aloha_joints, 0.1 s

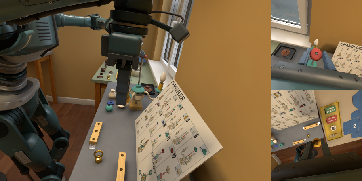R joints 108 85 -89 103 -84 109 -143, 367 -464 345, -1 0 -100, -32 -95 0, 29. L joints 91 28 -89 109 38 -72 -105, 566 24 336, 80 -20 -56, -24 -97 -1, 41. Torso joints 466. Base. Camera 307 -727 483, 29 86 -42, 96 -26 12
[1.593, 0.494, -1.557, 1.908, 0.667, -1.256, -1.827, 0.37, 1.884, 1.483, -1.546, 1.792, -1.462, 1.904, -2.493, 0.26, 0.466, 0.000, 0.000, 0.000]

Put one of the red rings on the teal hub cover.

[1.597, 0.482, -1.553, 1.874, 0.730, -1.255, -1.861, 0.28, 1.884, 1.482, -1.547, 1.790, -1.462, 1.904, -2.493, 0.00, 0.466, 0.000, 0.000, 0.000]
